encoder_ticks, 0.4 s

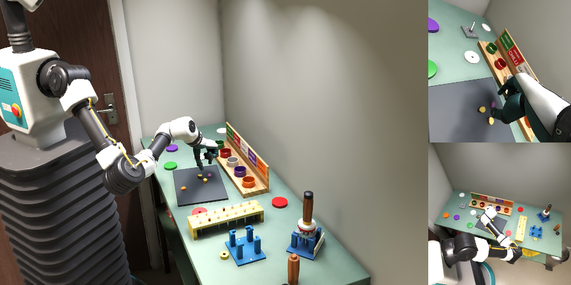R joints -18 44 119 23 -61 26, 378 -386 67, 0 -6 -100, 100 -5 0, 20, tips 15 23 124, 15 72 126, 6 43 74, -10 40 66, -21 39 60. Torso joints 443. Base. Camera -712 -1261 873, 71 54 -46, 58 -81 -6
1840,2543,3404,2304,1358,2341,20,15,23,124,15,72,126,6,43,74,-10,40,66,-21,39,60,443,0,0,2048

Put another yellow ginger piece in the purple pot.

1762,2580,3418,2332,1442,2357,19,15,23,124,15,71,126,6,43,74,-10,40,66,-21,39,59,443,0,0,2048
